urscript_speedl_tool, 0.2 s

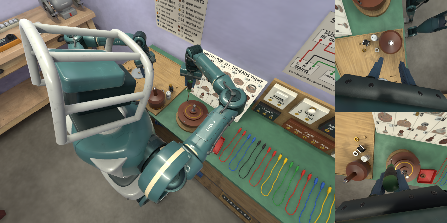R 103 683 591, 0 100 0, 94 0 -33, 29. L -136 684 676, 7 99 -13, -89 0 -45, 44. Base. Camera 928, -3 85 52, 100 3 0

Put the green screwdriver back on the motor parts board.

speedl(in_tool([-0.002, -0.002, -0.057, -0.01, -0.01, -0.08]), a=5) # right
rq_move(254) # right
speedl(in_tool([0.079, 0.001, -0.037, 0.04, 0.64, -0.21]), a=5) # left
rq_move(140) # left
set_base([0.000, 0.000, 0.00])
